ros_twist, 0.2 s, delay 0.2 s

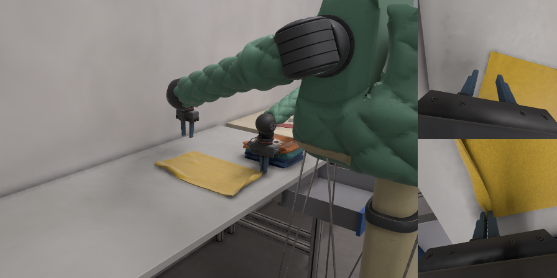R 481 -254 822, 0 0 -100, 100 0 0, 4. L 912 -234 903, 2 0 -100, -100 0 -2, 40. Base. Camera -353 1113 1473, 61 -73 -31, -77 -64 0

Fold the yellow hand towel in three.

right_twist: {linear: {x: 0.000, y: 0.000, z: 0.000}, angular: {x: 0.00, y: 0.00, z: 0.00}}
right_gripper: {position: 0.004}
left_twist: {linear: {x: -0.098, y: 0.107, z: 0.114}, angular: {x: 0.00, y: 0.00, z: 0.00}}
left_gripper: {position: 0.040}
cmd_vel: {linear: {x: 0.000, y: 0.000}, angular: {z: 0.00}}
